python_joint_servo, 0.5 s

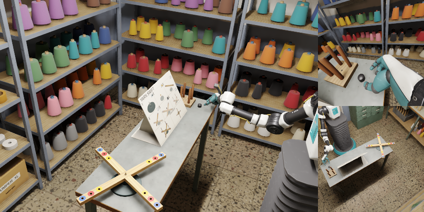R joints 25 27 72 -20 -62 116, 581 -559 50, 70 -11 -71, -16 -99 0, 27, tips 15 18 125, 15 76 126, 6 44 75, -10 40 66, -21 39 60. Torso joints 354. Base. Camera 488 1173 1044, 20 -83 -52, -96 -27 6
arm.servo_j([0.440, 0.469, 1.261, -0.342, -1.076, 2.023])
arm.gripper.move(0.027)
arm.move_thumb(0.015, 0.018, 0.125)
arm.move_index(0.015, 0.076, 0.126)
arm.move_middle(0.006, 0.044, 0.075)
arm.move_ring(-0.010, 0.040, 0.066)
arm.move_little(-0.021, 0.039, 0.060)
torso.move(0.354)
base.move(0.000, 0.000, 0.000)

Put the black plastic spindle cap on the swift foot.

arm.servo_j([0.556, 0.417, 1.022, -0.428, -0.942, 2.057])
arm.gripper.move(0.024)
arm.move_thumb(0.015, 0.020, 0.125)
arm.move_index(0.015, 0.074, 0.126)
arm.move_middle(0.006, 0.043, 0.075)
arm.move_little(-0.020, 0.039, 0.060)
